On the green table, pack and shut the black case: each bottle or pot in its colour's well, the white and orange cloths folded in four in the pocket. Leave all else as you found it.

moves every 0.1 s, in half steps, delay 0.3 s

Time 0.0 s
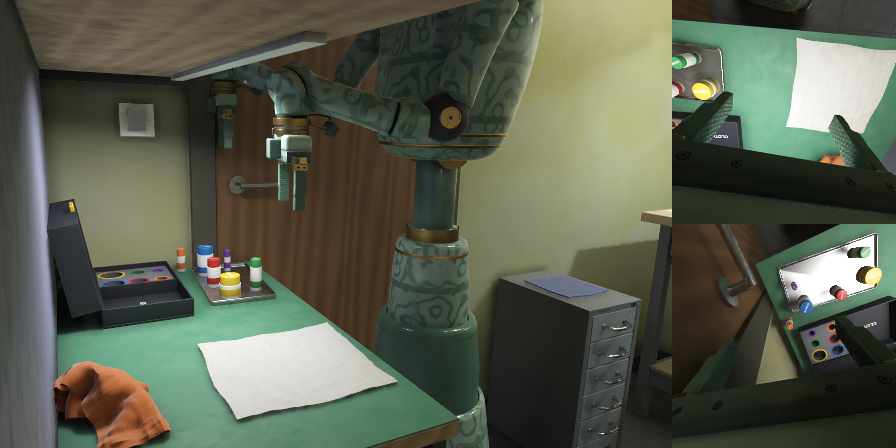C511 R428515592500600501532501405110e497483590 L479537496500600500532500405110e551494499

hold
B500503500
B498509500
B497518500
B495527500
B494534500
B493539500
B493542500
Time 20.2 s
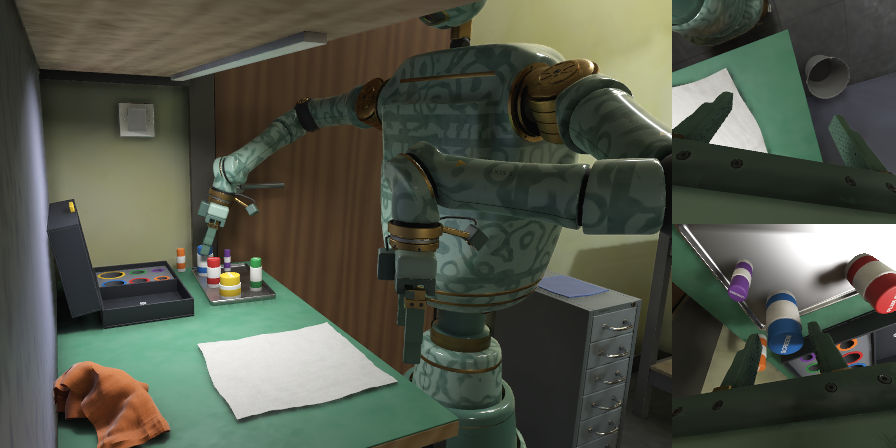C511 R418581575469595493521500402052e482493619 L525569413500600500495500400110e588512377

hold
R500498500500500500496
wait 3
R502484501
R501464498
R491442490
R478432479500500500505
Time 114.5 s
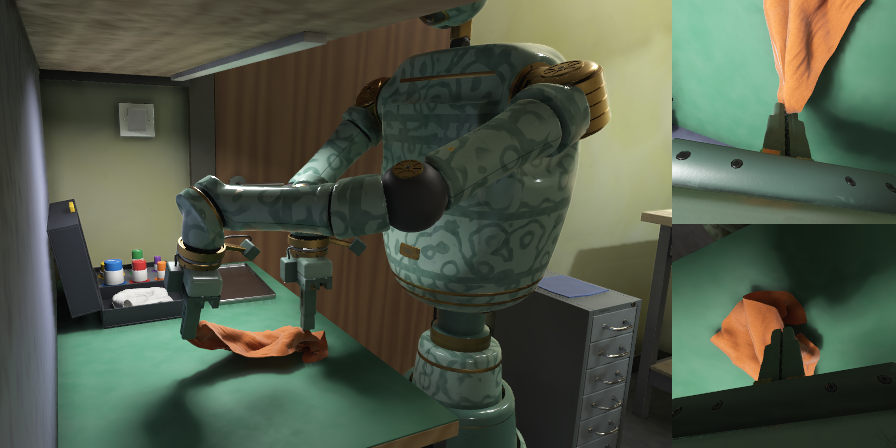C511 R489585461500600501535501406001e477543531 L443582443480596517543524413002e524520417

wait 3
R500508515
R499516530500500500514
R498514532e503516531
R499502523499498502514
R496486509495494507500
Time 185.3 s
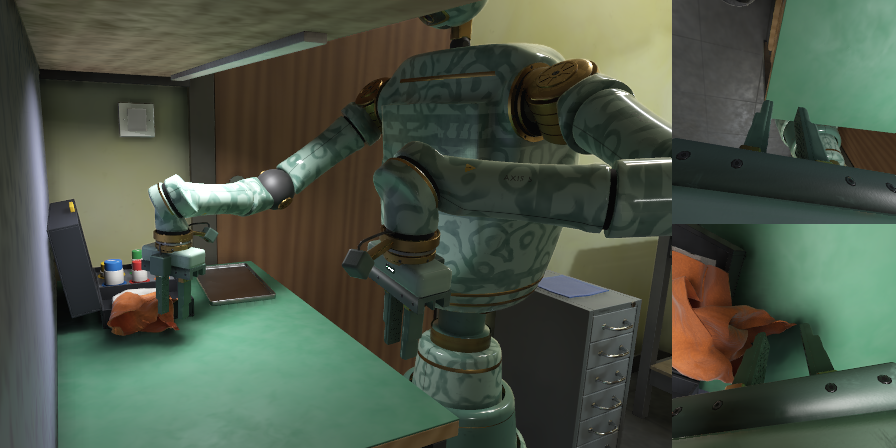C511 R425590483496600502592504460036e466536543 L522568405501599517452485586025e591512377

R500522500
R500512500
hold
R502504501
hold
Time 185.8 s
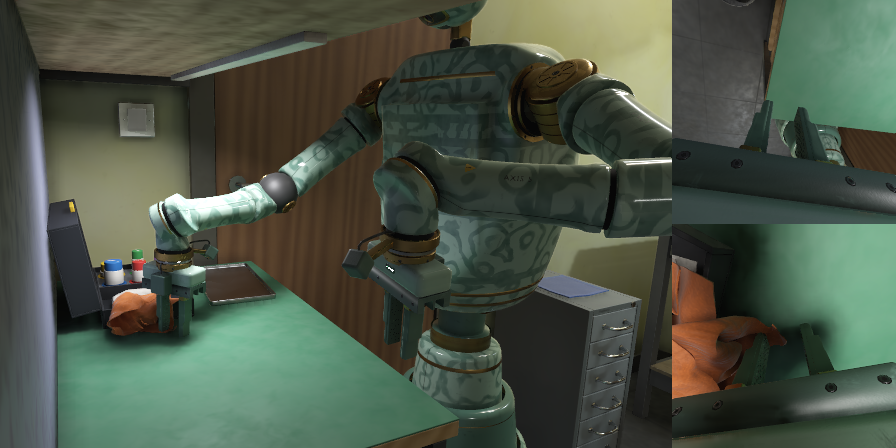C511 R425597483496600502592504460036e468537542 L522568405501599517452485586025e591512377

R502504501498500499489
R497504503
R495504502499500497489
R491504505
R491504505500500500493
R489504506
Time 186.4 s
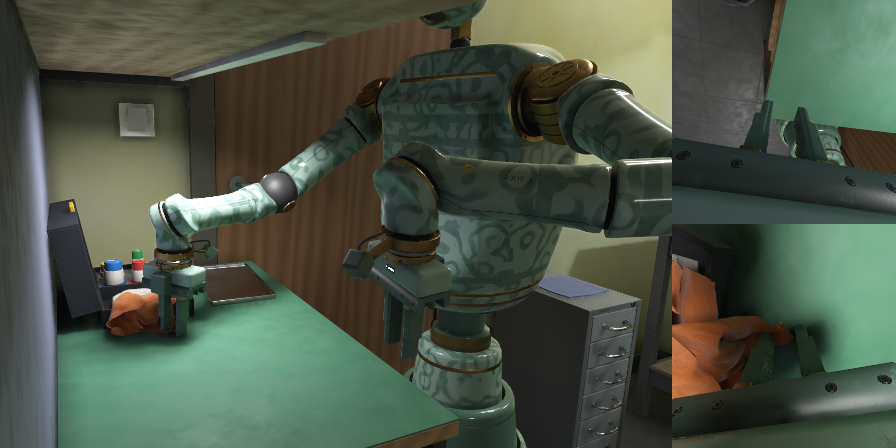C511 R425597483496600501592505460025e468537542 L522568405501599517452485586025e591512377

R489504506500500500497
R490504505
R491504505
hold
R493504506
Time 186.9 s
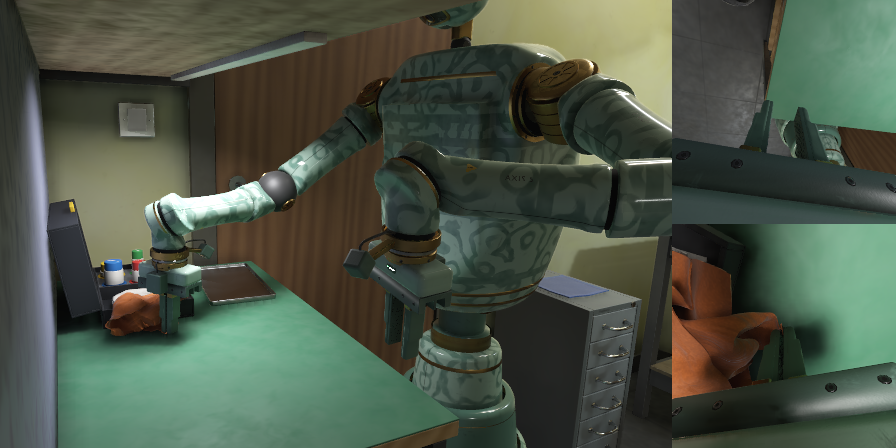C511 R423597484496600501592504460002e467536541 L522568405500599517452485586025e592512377

R493504506
R493502506
R496492505
R496482505
R499468502
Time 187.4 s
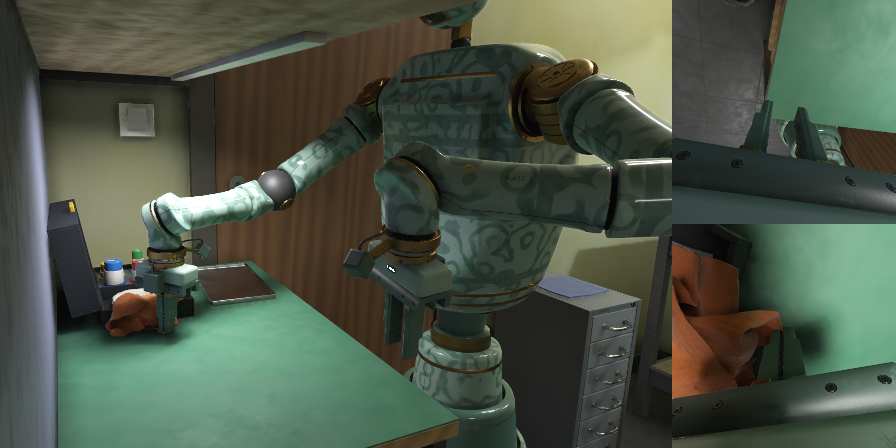C511 R421597484496600501592504460002e467536541 L522568405500599517452485586025e592512377

R502458501
R502462501
R500474500
hold
R500496500
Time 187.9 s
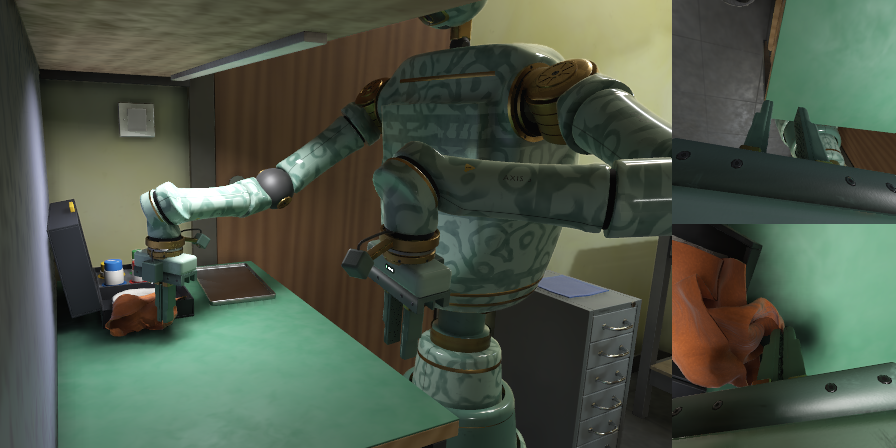C511 R421591485496600501592504460002e465535543 L522568405501599517452485586025e591512377

hold
hold
R504484501495498502500 L500500504503496499500
R510464502487496506500 L498498510508488497504
R514442501477494508500 L499496514511480494500
R519424501470492510500 L498494516514474491509
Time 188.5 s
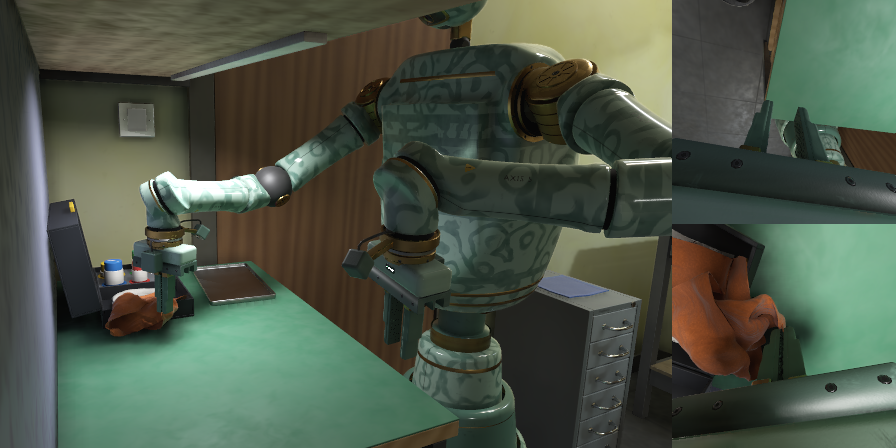C511 R421588485496600501592504460002e465534543 L522568405501599517452485586025e591512377

R522414500467492513500 L497492518517472489500
R527410498465490512500e508504561 L498490516517470489510
R539408494466490510500e510504551 L499488514516468491500
R552410488468490509500e507502542 L499488514517468489510
R570422480474488505500e505502526 L497488512517468489500
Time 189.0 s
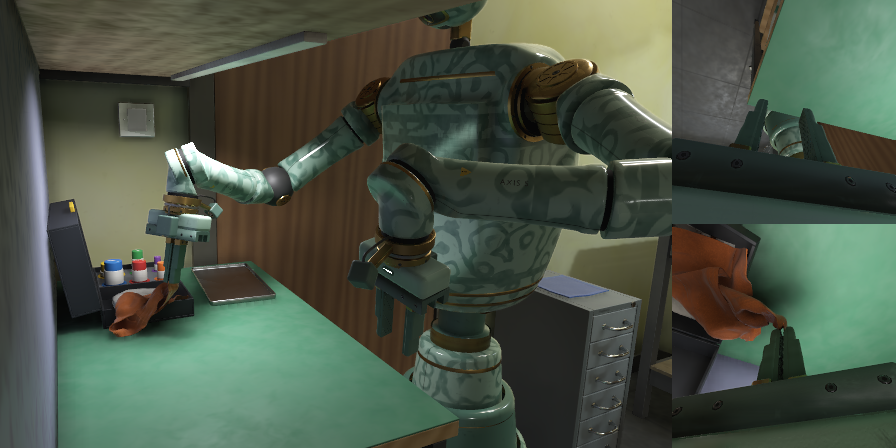C511 R424571485487597479593505465002e465536558 L521567408503596528435480573037e590512376

R584438471480488501500 L496486511517470489511
R596456464487490499500 L498486510519470490500
R603470461493490495500 L498486510519468490511
R604476459496492494500 L498486510517470489500
R604478459497492492500e494500455 L496486509517470489511
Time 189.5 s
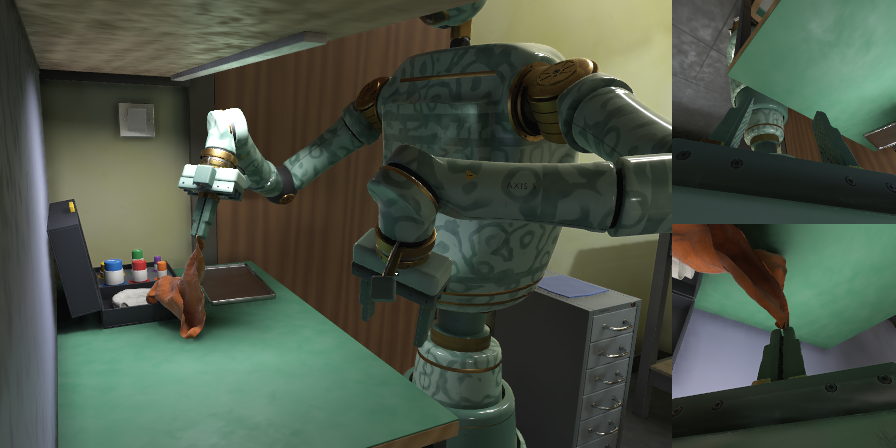C511 R440549481484587454596504473002e467536567 L520563412501590544414478547068e591511376

R606478460499490491500e493498446 L496484511517468489500
R607478462501490492500e490488438 L496484511517468489509
R606478466504492491500e486478432 L496486511517470489500
R605478468506492490500e486472426 L496488511519470490507
R600480468507492492500e490466421 L495488513518470492500
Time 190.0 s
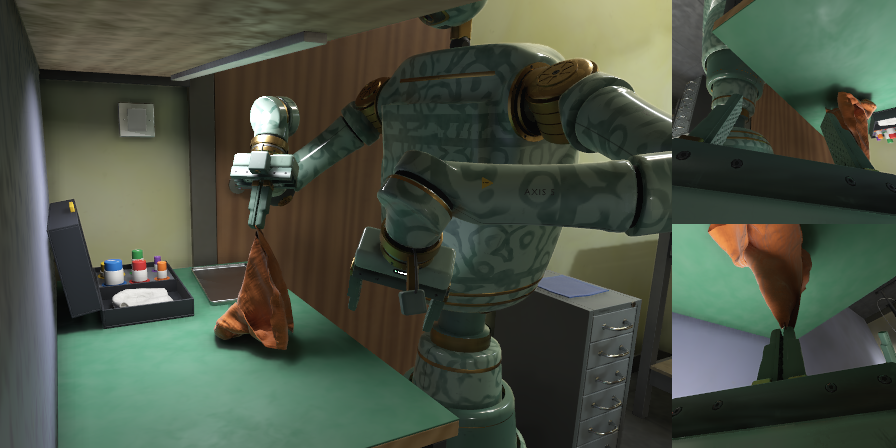C511 R469542470492586449598498481002e465536557 L519560415494581558403482516090e594509376

R593482472507492492500e497466426 L495488513516470491504
R573486479505494493500 L494490515515470489500
R546490486502496494500 L493492517514472491500
R522494494 L495496513511480494500
R507498498501498498500 L496498509508488497500
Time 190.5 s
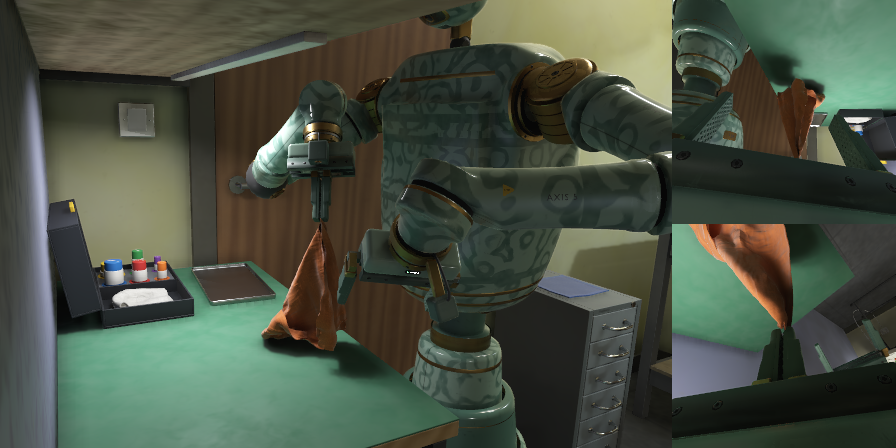C511 R496537461501588453599492487002e462528537 L518556418483572567402492484110e599508376

L498498506505494498500
hold
hold
hold
hold
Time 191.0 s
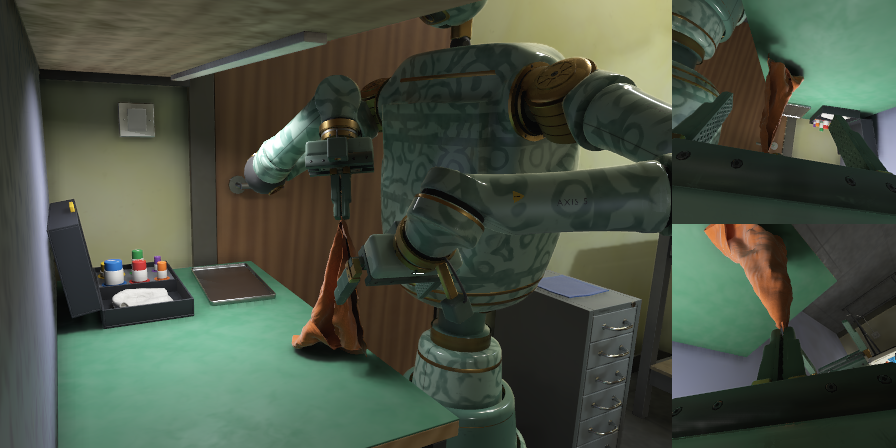C511 R502536459504589455599490489002e463525532 L516555421476567570405500468110e601508376

hold
hold
hold
hold
hold
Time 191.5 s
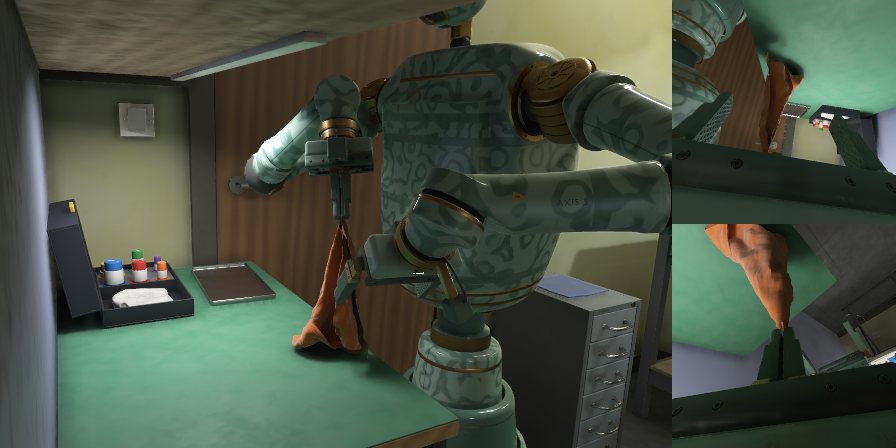C511 R502536459504589455599490489002e463525532 L516555421476567570405500468110e601508376

hold
hold
hold
hold
hold
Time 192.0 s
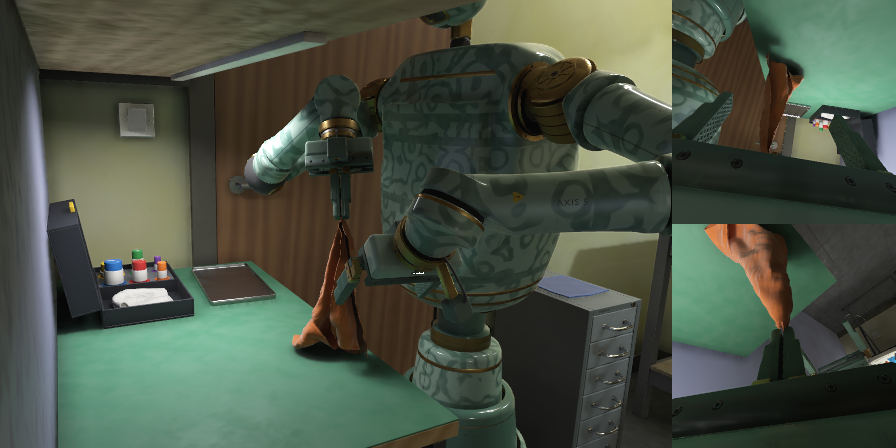C511 R502536459504589455599490489002e463525532 L516555421476567570405500468110e601508376

hold
hold
hold
hold
hold
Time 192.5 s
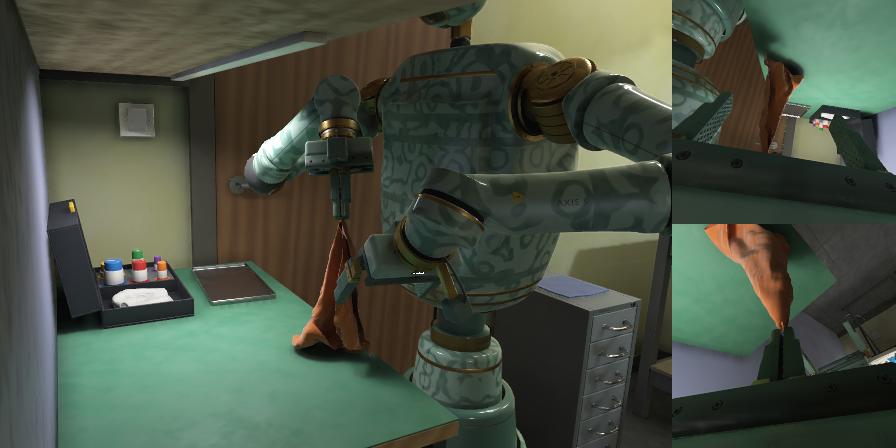C511 R502536459504589455599490489002e463525532 L516555421476567570405500468110e601508376

hold
hold
hold
R491506512502498501500 L499506508494498498495
R477516525504496501500 L496512516489496496483
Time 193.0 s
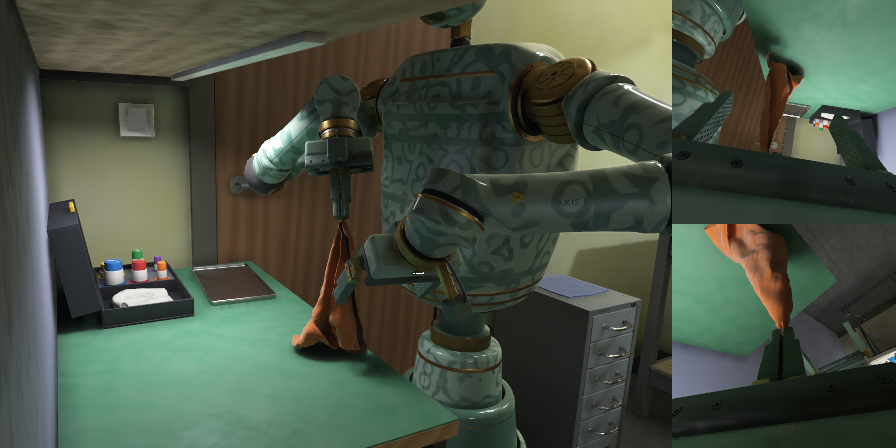C511 R502536459504589455599490489002e463525532 L516555421476567570405500468110e601508376

R460528542504492500500e499528558 L494520526483494493500
R445538554506490500500e504536577 L491526533478494489486
R440546560507490503500e508532585 L492530538473492487500
R438552560509490504500e514528585 L491532539471490486487
R444556555509488504500e521530577 L490532541471490486500
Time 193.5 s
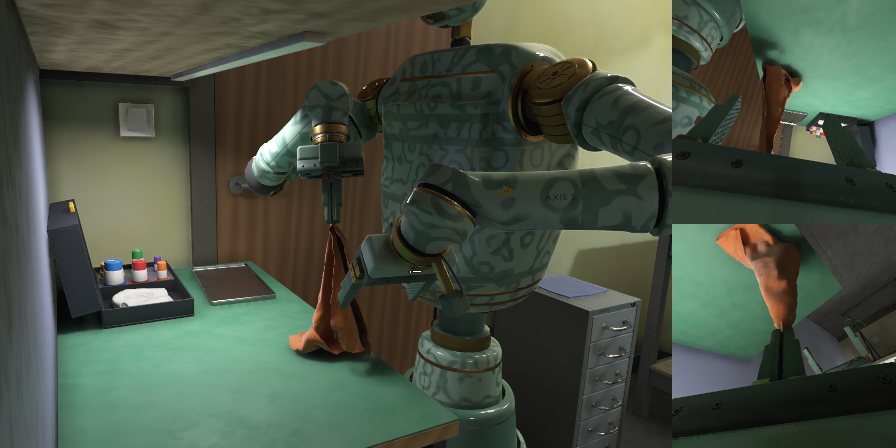C511 R497539464505590457599490492002e462528539 L515558424476573564406501465093e599508376

R445560554509490504500e525528572 L488532541471492486486
R451564549507490503500e527526562 L489532539471492486500
R455566545507490503500e530526555 L491532539471490486489
R459566540507492503500e533524543 L492528538475490488500
R462566537507492503500e533522537 L494524532476492491495
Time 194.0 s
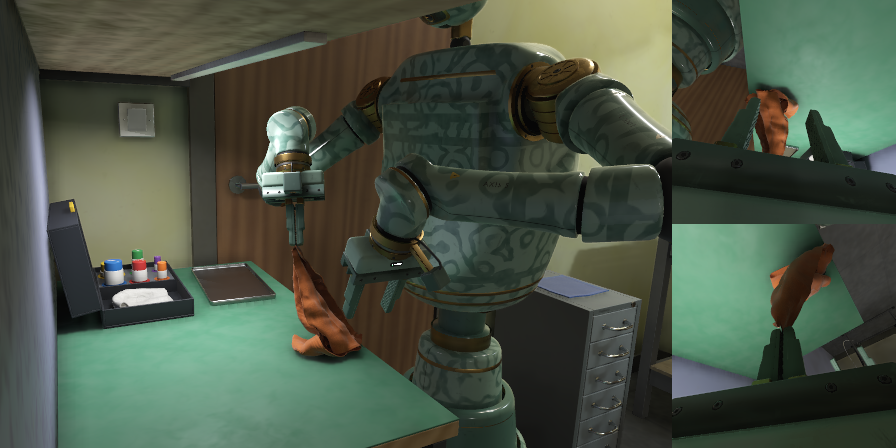C511 R481554480507593465600493502002e467537561 L513567435483590541409502458052e586514377

R465566536507492503500e531520531 L495518524481494493500
R468564533506492502500e528518526 L496512516487496495500
R475548525505494504500
R483532517503496503500 L501500503
R492516510
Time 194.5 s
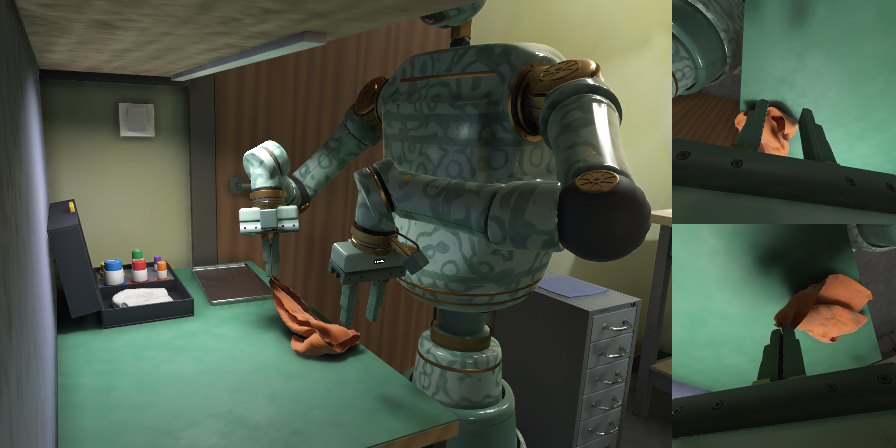C511 R470573491509596472599494510002e475544573 L510575444490598518413500451036e567519382

hold
hold
hold
hold
hold
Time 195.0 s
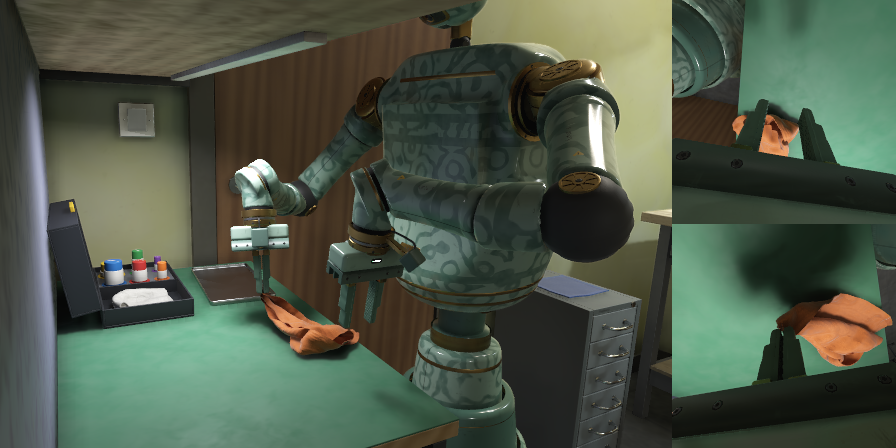C511 R466581495508596475599495513002e479545577 L510575444491598515413500450036e564520383

R486500499 L499500514496500499500
R468502498 L494502532493502497500
R455502500 L488504553487504495500
R449502499 L483506571483506495500
R455502500 L481510583484506496500
R468502500 L480514584486504497500
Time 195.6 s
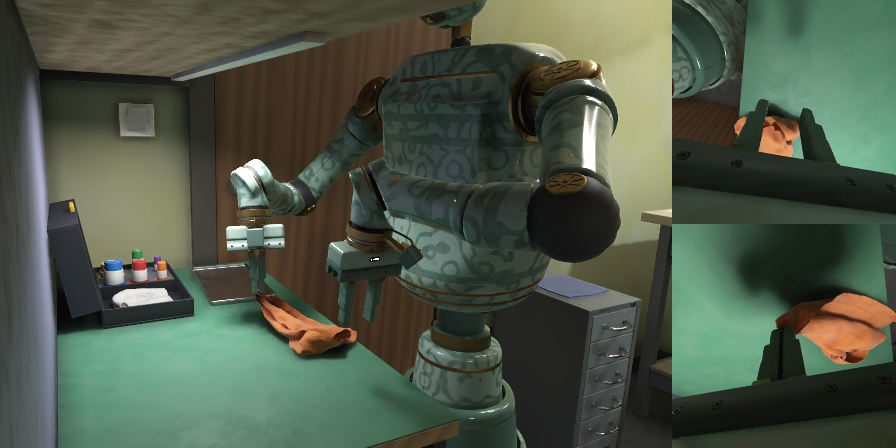C511 R462581495508596475599495513002e478545576 L510576448492599512413499451036e560520385

R483500500 L481518583490502498500
L482520574496502499500
L488518553
L493512534
L496506516
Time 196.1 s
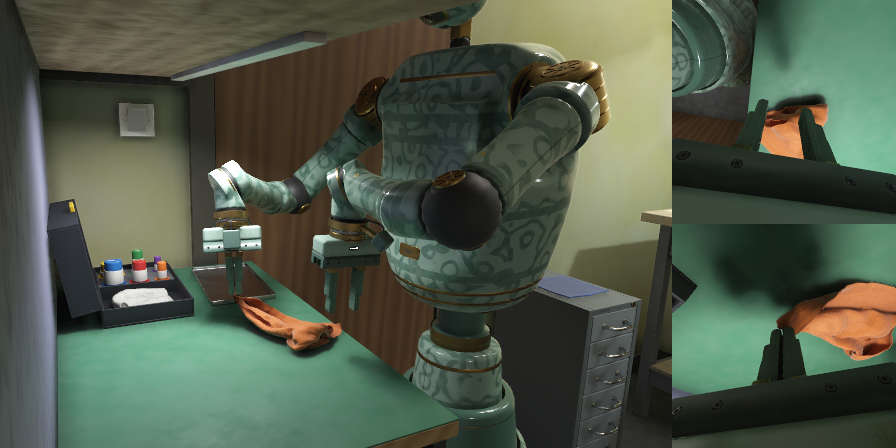C511 R452582495508596475599495513002e475543573 L504579469496600498411496455036e535522403

L498502506
hold
L502498501
hold
L501500509500504500500
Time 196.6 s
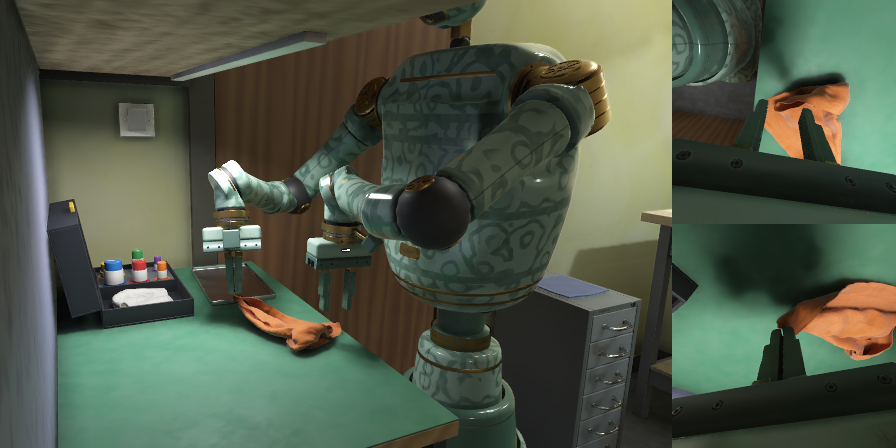C511 R452582495508596475599495513002e475543573 L502582477496600498411496455036e531524411

L501504520501508498497
L502514527501516496500e495518524
L504522529502522494500e498524527
L504524527502522494500e500522528
L502520527502520494500e499516525
L503514525501516496500e495512524
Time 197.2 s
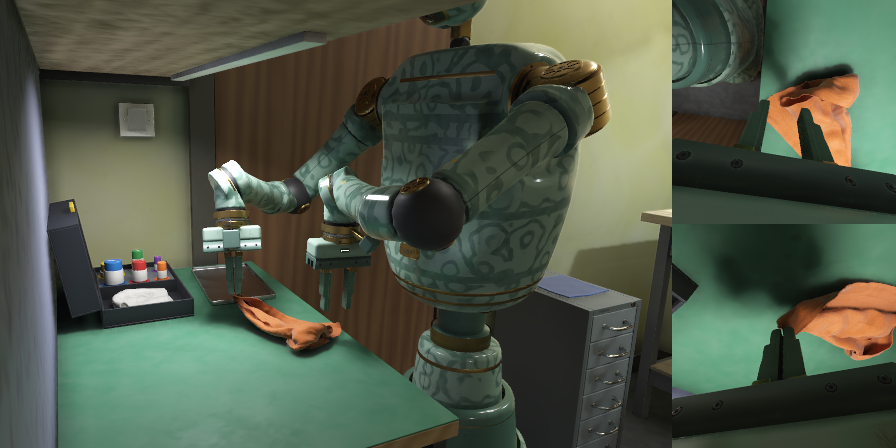C511 R452582495508596475599495513002e475543574 L502584481498600499408497461033e530526414

L502506522501510498500e495508519
L501500513501506498500
hold
hold
L501510498
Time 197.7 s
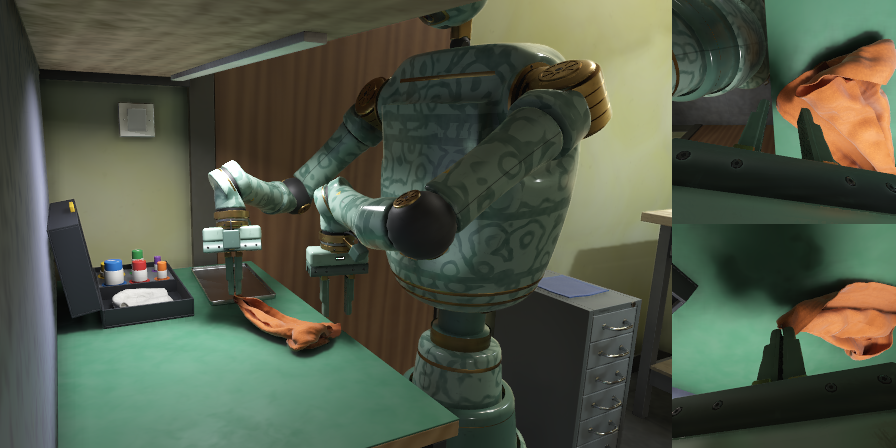C511 R452582495508596475599495513002e475543574 L503589488502600500403502477033e529530421

L500520500
L502528501
L502530501
L501526498
L500518500
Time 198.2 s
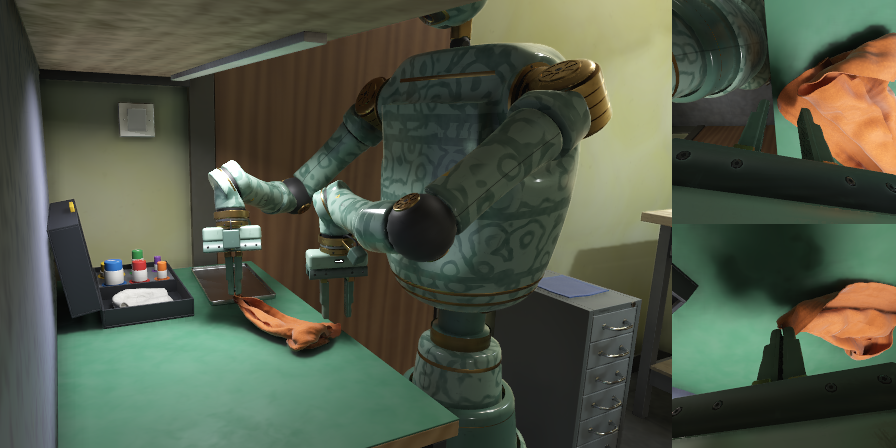C511 R452582495508596475599495513002e475543574 L503591488503600500402503478033e529532422

L500510500
hold
hold
L498500499500500500490
L494500498500500500480
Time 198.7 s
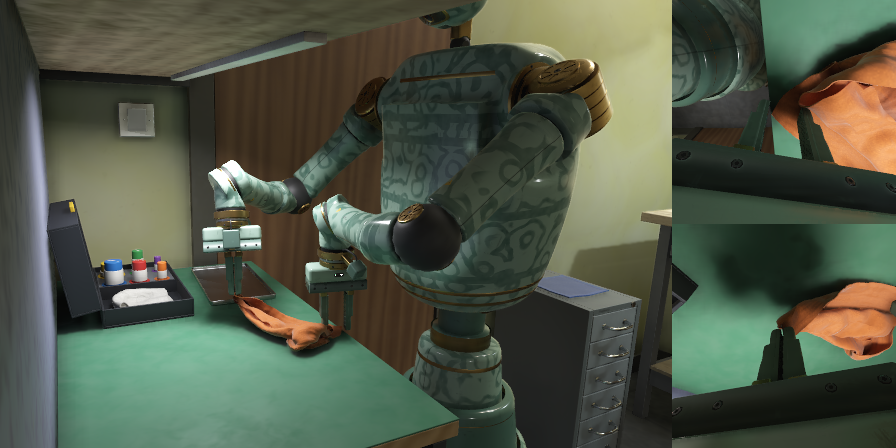C511 R452582495508596475599495513002e475543574 L503597488503600501402503478033e531535423

L492498499
L490498498500500500493
L490500498500500500494
L492500499
L494498500
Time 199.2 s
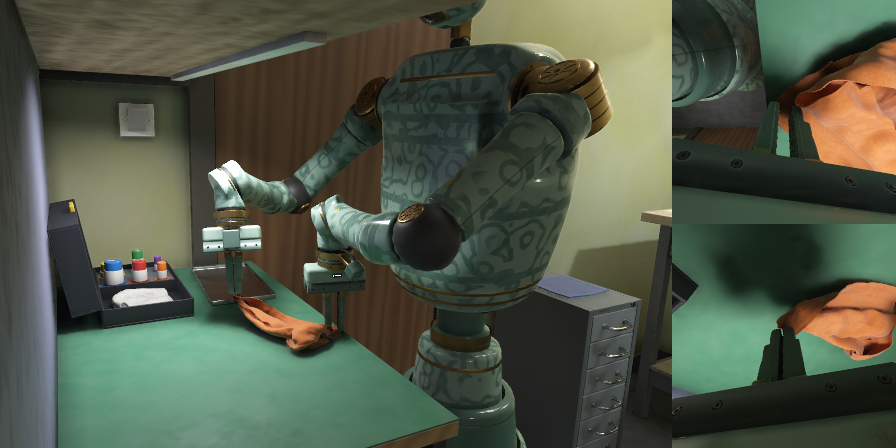C511 R452582495508596475599495513002e475543574 L502597488503600501402503478013e531535423

L496498499499500502495
L496498499
L496498499
hold
L497498501
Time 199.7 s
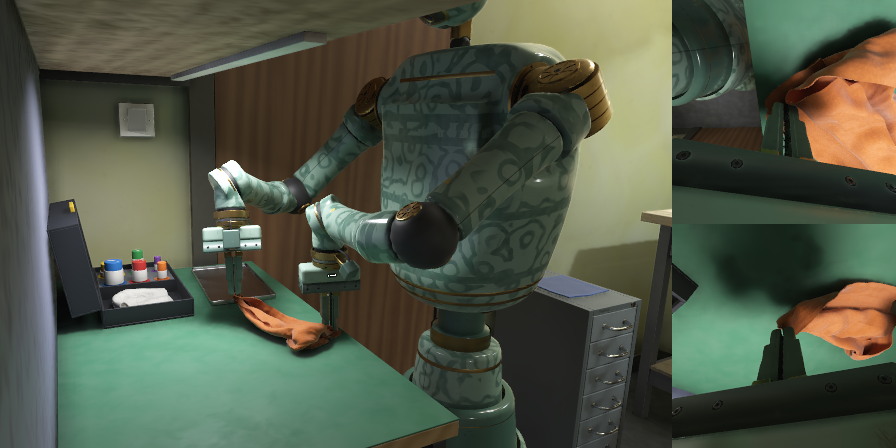C511 R452582495508596475599495513002e475543574 L499597488503600500402503478001e531534423

L498488499
L500478500
L500468500
L500460500
L502464501
